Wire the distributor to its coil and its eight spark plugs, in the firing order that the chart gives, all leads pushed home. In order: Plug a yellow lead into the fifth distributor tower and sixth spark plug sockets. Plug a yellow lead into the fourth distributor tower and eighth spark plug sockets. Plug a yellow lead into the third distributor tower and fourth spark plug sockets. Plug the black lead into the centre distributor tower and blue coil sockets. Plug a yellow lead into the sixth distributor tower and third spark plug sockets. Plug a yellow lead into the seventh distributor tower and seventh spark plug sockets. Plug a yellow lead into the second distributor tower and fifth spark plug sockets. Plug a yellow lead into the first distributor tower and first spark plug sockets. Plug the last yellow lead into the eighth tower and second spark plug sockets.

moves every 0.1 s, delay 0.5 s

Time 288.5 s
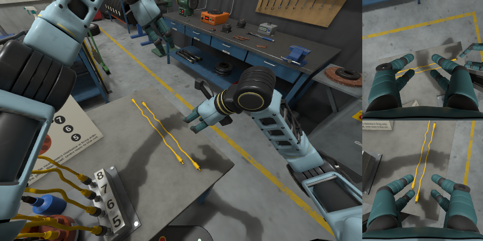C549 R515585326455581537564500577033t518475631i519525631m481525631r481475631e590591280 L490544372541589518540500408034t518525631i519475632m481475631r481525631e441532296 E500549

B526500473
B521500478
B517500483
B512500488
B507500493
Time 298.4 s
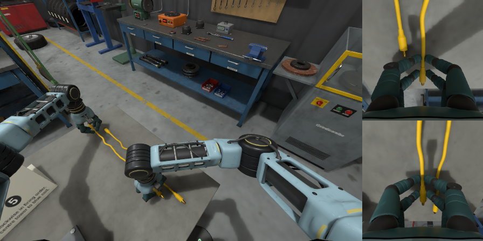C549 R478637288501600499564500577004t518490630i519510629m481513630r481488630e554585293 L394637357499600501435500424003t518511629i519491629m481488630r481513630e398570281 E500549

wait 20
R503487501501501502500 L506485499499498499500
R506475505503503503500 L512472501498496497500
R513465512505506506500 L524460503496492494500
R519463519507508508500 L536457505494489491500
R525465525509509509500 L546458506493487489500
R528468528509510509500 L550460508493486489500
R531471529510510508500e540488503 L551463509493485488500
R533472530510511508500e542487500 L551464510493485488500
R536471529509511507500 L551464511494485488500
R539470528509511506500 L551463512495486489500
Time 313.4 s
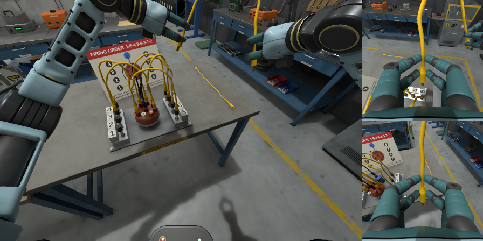C549 R555542353486553583599500517003t518490630i519510630m481513630r481488630e618555274 L503535371578544546551500414003t518510629i519491629m481488630r481513630e422554299 E500549

R452517500508482504500e490517507 L451527474506496492500
R453519499507483505500t500517491m500473485 L454529476505495492500
R453521497507483505500 L457530479505494493500
R455522496506484506500i500475485 L461530483504493494500
R459523495506486506500 L466529487504493496500
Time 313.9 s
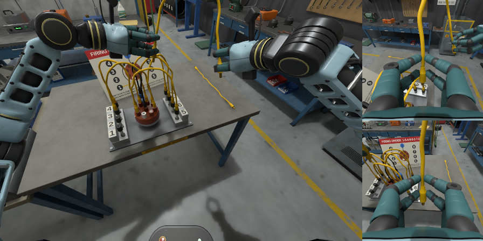C549 R532549353459544580589501545003t518490630i519510630m481513630r481488630e614561278 L481540361581527552554500416003t518510629i519491629m481488630r481513630e401568284 E500549

R462523495505488505500 L471528490503493497500
R465522495505490505500i500474485 L475527491503493497500
R467522496505491505500 L477526491502493498500
R468522497505492505500e485517503 L477525490502492498500
R468524498504492505500 L477526488502491498500
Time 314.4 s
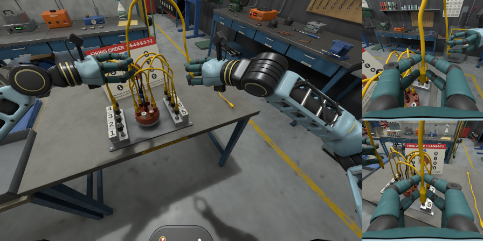C549 R511557353437532570575501566003t518490630i519510630m481513630r481488630e608570282 L462553352578513561562500421003t518511629i519491629m481488630r481513630e385574259 E500549

R467526499504493505500 L476529486502489498500
R464531502505493506500 L473534482501487499500
R461535505505494507500 L471539480501485500500
R459539509505495507500 L471543479500484500500
R459541511505496507500 L475545482500484500500
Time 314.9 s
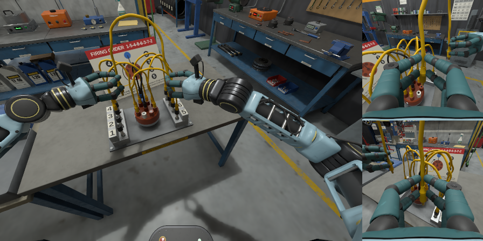C549 R495567352425522562564501577003t518490630i519510630m481513630r481488630e601579284 L451565348572508569570500428003t518511629i519491629m481488630r481513630e381576243 E500549

R460543515504497506500 L482546490500486500500
R463542517504497505500 L490545499500488500500
R468538517502498504500 L498539508500492500500
R476531514 L503531512500495500500
R486518509501500501500 L504519510
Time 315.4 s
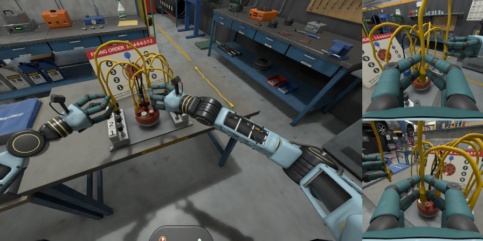C549 R477582355418511556556501583003t518490630i519510629m481513630r481488630e589589285 L439581341556506582583499444003t518511629i519491629m481488630r481513630e386585224 E500549

hold
hold
hold
hold
hold
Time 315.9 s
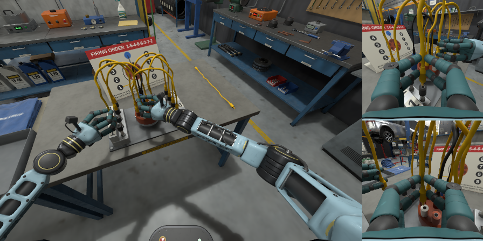C549 R462598361415503553553501585003t518490630i519509629m481513630r481488630e573593288 L436598343544505590590499456003t518511629i519491629m481488630r481513630e395595218 E500549

hold
hold
L500500499
hold
hold
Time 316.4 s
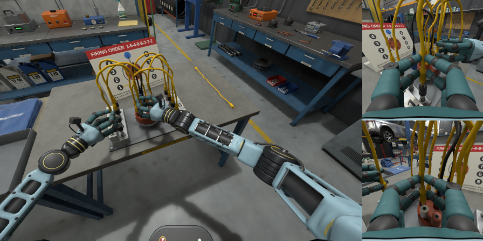C549 R461599362415502553553501585003t518490630i519509629m481513630r481488630e570593288 L436599344544505590590499456003t518511629i519491629m481488630r481513630e395596219 E500549

L501499499
hold
hold
hold
hold
hold
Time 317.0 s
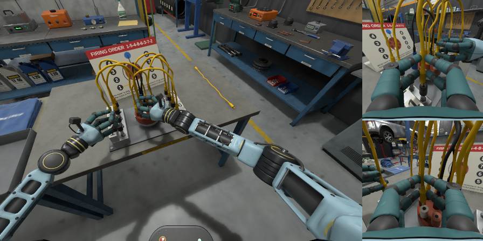C549 R461599362415503553553501585003t518490630i519509629m481513630r481488630e570593288 L436600344544505590590499456003t518511629i519491629m481488630r481513630e396596219 E500549

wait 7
Lr500465478
hold
hold
hold
hold
hold
R503504499500500501500 L503501499501500501500
R504507499 L504503498
R504509499501500501500 L504505498
R503507499501500501500 L503506499
R501507499 L501507499
R501506499 L500507499
R501505499
L501502499
L501501499500500500500
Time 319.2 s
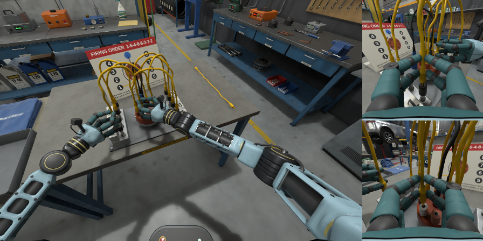C549 R462601362415502553553501585003t518490630i519509629m481513630r481488630e570593288 L437601343544505590590500456003t518511629i519491629m481488630r481513630e397598219 E500549

L501501500
hold
L501502499
R501505499 L501505499
R501509499 L501508499
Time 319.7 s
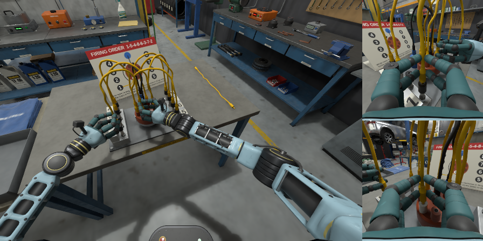C549 R462604363415501553553501585003t518490630i519509629m481513630r481488630e570594288 L436603344544505590590500456003t518511629i519491629m481488630r481513630e400601219 E500549

R501512499t500518491 L501510499
R500511499 L501511499
R500512500 L501512500
R500513500i500475486 L501512501
R500513501 L500510501
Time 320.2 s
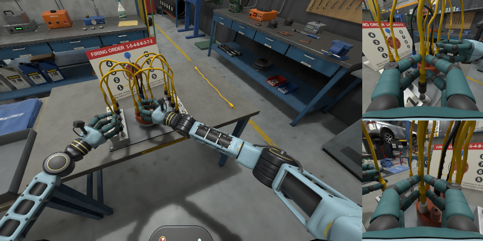C549 R462604363415501553553501585003t518489630i519509629m481513630r481488630e569594288 L436604344544504590590500456003t518511629i519491629m481488630r481513630e401601219 E500549

Ri500476486r500527485
R500506500 L500506500
R500503500 L501502501
R500500500t500517491 L501500501
R500498500 L501498500
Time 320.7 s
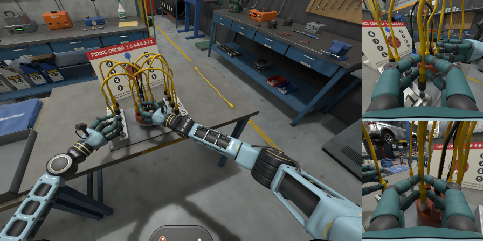C549 R462607363415500553553501585003t518490630i519509629m481513630r481488630e568595288 L436606344544503590590501456003t518511629i519491629m481488630r481512630e405605219 E500549

L501497500
hold
R501498499
hold
hold
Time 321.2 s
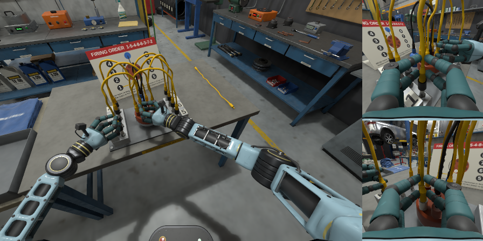C549 R462606363415500553553501585003t518489630i519509629m481513630r481488630e569595288 L436606344544504590590501456003t518511629i519491629m481488630r481512630e404604219 E500549

hold
Ri500476487m500474486r500527485 Lm500534478r500466478
Rt500512494i500483491m500480490r500520490 Lt500486494i500522488m500526486r500474486
Rt500501499i500498499m500494497r500505497 Lt500498499i500505497m500509496r500491496
Rt500493501i500508502m500504501r500495501 Lt500507502i500492502m500495501r500504501
Rt500492501i500510502m500505501r500494501 Lt501508502i500490502m500494501r500506501
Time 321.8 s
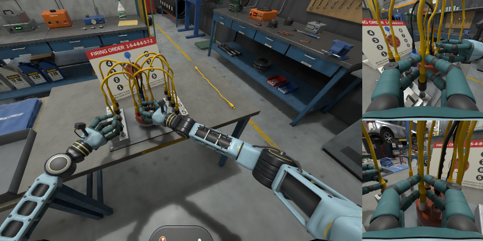C549 R462606362415501553553501585003t518489630i519509629m481513630r481488630e570594287 L437605343544505590590500456003t518511629i519491629m481488630r481512630e403603218 E500549

Rt501491501i500511502m500506501r500494501 Lt501510502i500489502m500493501r500506501
Rt500496500i500506501 Lt500504501i500494501
Rt500499500i500502500m500502500r500498500 Lt500501500i500498500m500498500r500502500
Rt500501500
R504499497i500499500m500499500 L499499495t500499500m500501500r500499500
R509498494r500501500 L497498490
R518496488 L493496481e504496482
R526493483 L489491474
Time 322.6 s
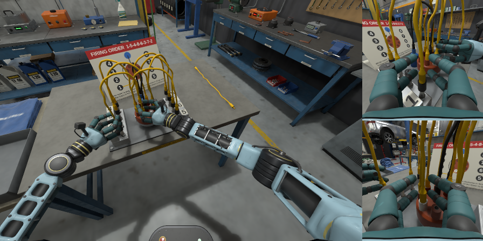C549 R462606362415501553553501585021t519481631i519518631m481518631r481482631e569594287 L437605343544505590590500456021t519519631i519482631m481482631r481518631e402603218 E500549

R535486476499500500500 L482479470500503501500
R541480472498500498500 L477466473499506501500
R538479470497500496500 L475456489498510502500
R531483472497500494500 L475451508497512502500
R521489477496500493500e528492492 L478450527497513502500
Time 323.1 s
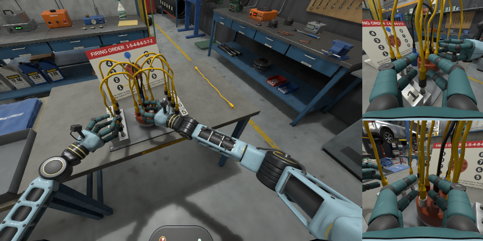C549 R466605360415501553553501585021t519481631i519519631m481519631r481482631e573596286 L435605339544505590590500456021t519519631i519481631m481481631r481518631e403602215 E500549

R514494481496500493500t500494500i500506500m500506500r500494500 L481451537497513502500t500506500i500495500m500494500r500506500
R508498484496500493500i500507500r500493500 L485454541497513502500i500494500r500507500e464467559
R505499485496500494500i500506500 L489457539497511503500t500506500m500494500
R503500488496500495500 L493462535497509503500
R502501490496500495500t500499500 L495468530497507503500t500501500
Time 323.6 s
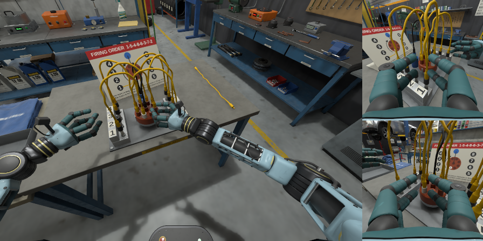C549 R480599350416507554554501584021t519481631i519518631m481519631r481482631e589598278 L425591334552508585585501447021t519518631i519481631m481481631r481518631e397595211 E500549

R501501491497500495500 L497473527497506503500
R500502492497500495500 L497476525497505504500
R500501493498500496500 L498478523497504504500
R500501493498500496500 L499479520497503504500
R500501493498500497500 L502481519497503504500
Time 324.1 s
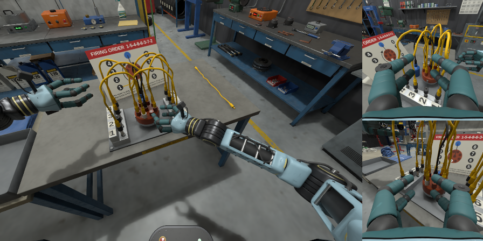C549 R484598342418520553554501584033t519476631i519525631m481524631r481475631e596595275 L419570351568515571572500431033t519525631i519475631m481475631r481525631e383580235 E500549

R500502493497500496500 L504480518497504505500
R500502492497500496500 L505477520496504506500
R500503491496500495500 L507473522494504507500
R499503490496500493500 L510469523492503510500
R499503488495500492500 L514466522490503512500
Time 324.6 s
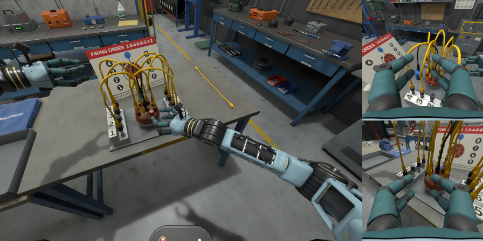C549 R484599339419527553555501584033t519475631i519525631m481525631r481475631e596594276 L418560362573522565567500425034t519525631i519475631m481475631r481525631e381570251 E500549

R500503486495500491500 L518465519489502515500
R501503485494500491500 L521466515488501517500
R500503485494500491500 L522469510487499518500
R500503485494500491500 L523474506487499519500
R500503485494500491500 L523480502487498519500
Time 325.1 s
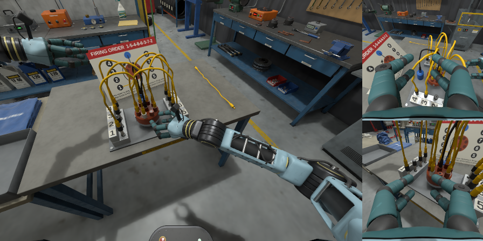C549 R483600336422537551555501583033t519475631i519525631m481525631r481475631e596594277 L420550372574535557561500421034t519525631i519475631m481475631r481525631e388566270 E500549

R501503485494499490500 L522486500487499519500
R501504486494499490500e493490512 L521493497486499519500
R501505485493499490500 L519500496487500518500
R501504486494500491500 L516507495489500516500
R501503488495500492500 L512511495491501513500
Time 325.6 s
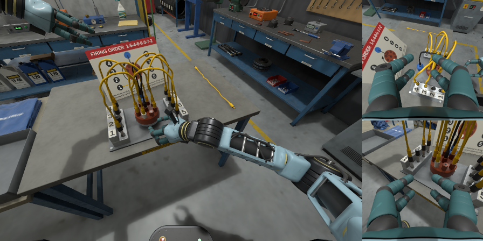C549 R483602330428551547555501583033t519475631i519525631m481525631r481475631e593592280 L428537377563562547560500420034t519525631i519475631m481475631r481525631e401547287 E500549

R500502492 L507509495494501508500
hold
hold
L501500498
hold
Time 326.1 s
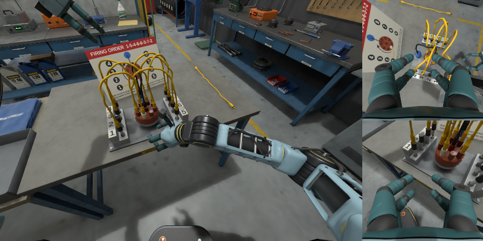C549 R483605324436565541555501584033t519475631i519525631m481525631r481475631e590589284 L435537377543584533560500420034t519525631i519475631m481475631r481525631e415532293 E500549

hold
B503500498
B509499494
B516498489
B522497484
B527496479
B533494476
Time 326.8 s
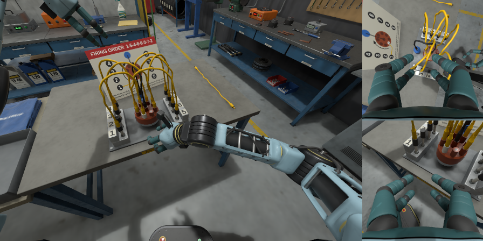C549 R483605322438568540555501584033t519475631i519525631m481525631r481475631e589588285 L436539376539587529559500420034t519525631i519475631m481475631r481525631e419530294 E500549

B538494472
B543493469
B546493466
B550492463
B552491461
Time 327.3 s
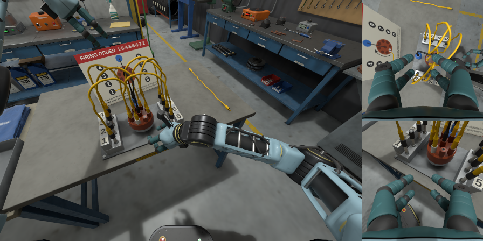C549 R483605323438568540555501584033t519475631i519525631m481525631r481475631e589588286 L436539376539587529559500420034t519525631i519475631m481475631r481525631e420530295 E500549

B554490460
B556491459
B556491459
B556491459
B555490460
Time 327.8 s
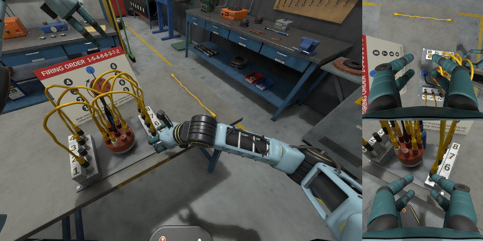C549 R483605323438568540555501584033t519475631i519525631m481525631r481475631e589588285 L436539376539587529559500420034t519525631i519475631m481475631r481525631e419530295 E500549

B553491461
B550492463
B547492465
B543493468
B539494471
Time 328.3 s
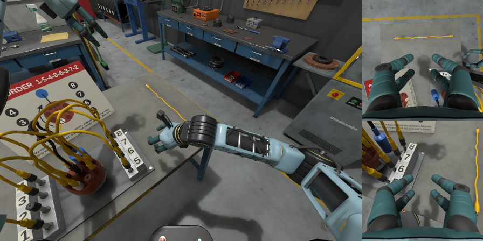C549 R483605322438568540555501584033t519475631i519525631m481525631r481475631e589588285 L436539376539587529559500420034t519525631i519475631m481475631r481525631e419530294 E500549

B534495475
B528495479
B522497484
B516498488
R500499497500500499500 B510499493
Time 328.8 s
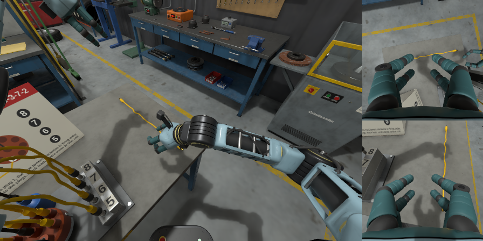C549 R483605322438568540555501584033t519475631i519525631m481525631r481475631e590588286 L436539376539587529559500420034t519525631i519475631m481475631r481525631e420530297 E500549

B505500496
B509503494
B520507487
B531511479
B538514474
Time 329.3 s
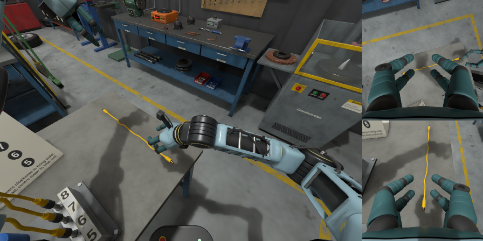C549 R483605322438568540555501584033t519475631i519525631m481525631r481475631e589588284 L436539376539587529559500420034t519525631i519475631m481475631r481525631e418530293 E500549

B539514473
B534512477
B523508484
B510504493
hold
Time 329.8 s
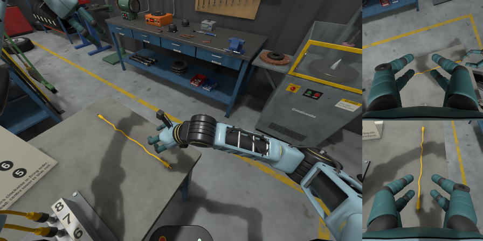C548 R483605324439568540555500584033t519475631i519525631m481525631r481475631e588588288 L436538377539587530559501420034t519525631i519475631m481475631r481525631e419530297 E500549

hold
hold
hold
hold
hold
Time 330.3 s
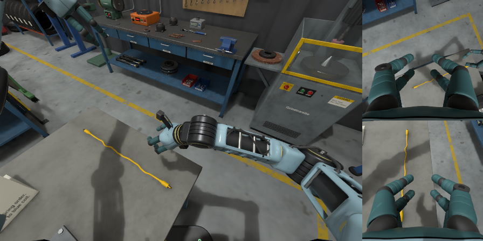C549 R483606321439568540555501584034t519475631i519525631m481525631r481475631e590588283 L436539375539587529559500420034t519525631i519475631m481475631r481525631e419530292 E500549

hold
hold
hold
hold
hold
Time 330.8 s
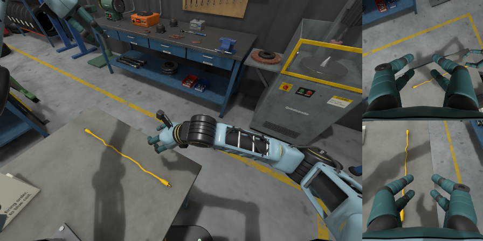C549 R483606322439568540555501584034t519475631i519525631m481525631r481475631e589588285 L436539376539587529559500420034t519525631i519475631m481475631r481525631e419530294 E500549

R500502494498500497500 L501511497498502503500
R499503488496501494500 L500524494495505507500
R499506485494501491500 L497541495494508509500
R499507485494500490500 L493551496494511509500
R499508486493499489500 L489558497495512508500
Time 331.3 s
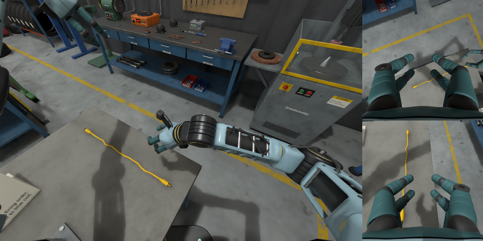C549 R483605322439568540555500584034t519475631i519525631m481525631r481475631e589588286 L436539376539587529559500420034t519525631i519475631m481475631r481525631e419530294 E500549

R499507487494499489500 L485559497496513507500
R499507487493500490500 L483558497497515506500
R500506487494500490500 L480556496498516504500
R500505487494500491500 L479555495498517504500
R500505488494499490500 L476554494499517504500
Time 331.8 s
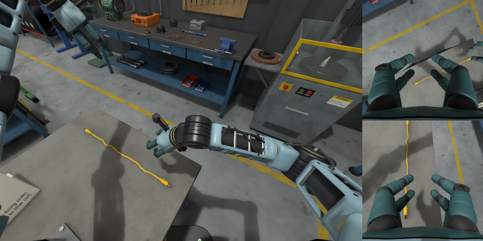C549 R483608318445576536555500583034t519475631i519525631m481525631r481475631e585588288 L435551375533592521553500415034t519525631i519475631m481475631r481525631e418536296 E500549

R500504488494499490500 L474553492499518505500
R500504487493499490500 L472550490499519505500
R500503486493500490500 L471544487499520505500
R501502487493500489500 L471537486500521506500
R501501487494500490500 L472532484501521507500
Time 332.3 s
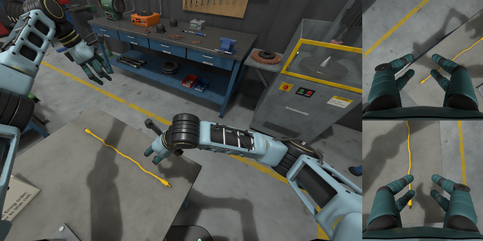C549 R483611313458586528555500584034t519475631i519525631m481525631r481475631e579586291 L427577374529595509532500405034t519525631i519475631m481475631r481525631e415547296 E500549

R501502487494499490500 L472529483501520507500
R501503487494499490500 L472525482501520507500e485510490
R502504488494500490500 L472523481501520507500e483508488
R502506488494500490500e485494503 L472523480501520508500e480508484
R502509488494500490500e487490505 L473524480502520508500
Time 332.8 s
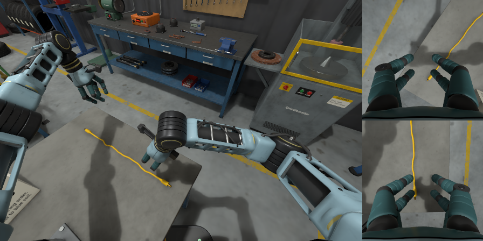C549 R483613307472594518554500584034t519475631i519525631m481525631r481475631e571584293 L414598370523597500502500400034t519525631i519475631m481475631r481525631e413555294 E500549

R502516488494500490500e489489505 L474528480503519508500
R502522490494500491500e490495502 L476532481503518507500
R502528492495500493500e492502499 L482535485503514506500
R502529495497500495500 L489533490502510504500
R501521497 L496522495502506503500
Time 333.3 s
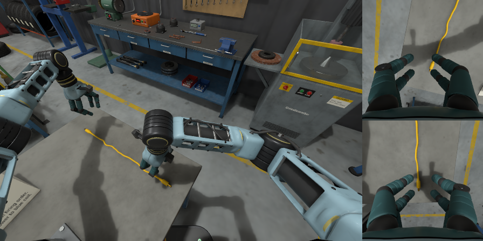C549 R483615302486599509554500584034t519475631i519525631m481525631r481475631e564582295 L401611363512599497471500404034t519525631i519475631m481475631r481525631e404560289 E500549

hold
L501502498
R502500499
hold
hold
